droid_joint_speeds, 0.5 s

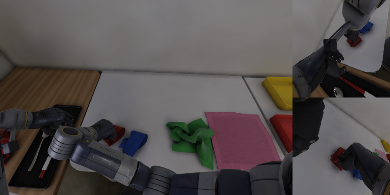R joints -66 38 0 71 -39 -110 85, 367 148 794, -1 0 -100, 84 -55 0, 0, tips 15 40 124, 18 54 126, 3 49 126, -13 49 122, -28 51 110. L joints 83 35 -58 112 69 -103 -47, 372 291 865, 0 0 -100, -58 81 0, 22, tips 15 -28 124, 21 -65 125, 4 -65 125, -13 -65 121, -28 -68 110. Torso joints 516. Base. Head -6 52. Camera 107 -5 1371, 62 -6 -78, -10 -100 0

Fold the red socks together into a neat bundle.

[-0.06, 0.02, -0.01, -0.05, 0.01, -0.02, 0.07, 0.65, -0.005, -0.067, 0.018, 0.003, 0.059, 0.004, 0.001, 0.051, 0.002, 0.000, 0.028, -0.001, 0.002, 0.028, -0.002, 0.00, 0.00, 0.00, 0.00, 0.00, 0.00, 0.00, 0.77, 0.000, 0.000, 0.000, 0.000, 0.000, 0.000, 0.000, 0.000, 0.000, 0.000, 0.000, 0.000, 0.000, 0.000, 0.000, 0.000, 0.000, 0.000, 0.000, 0.00, 0.00]
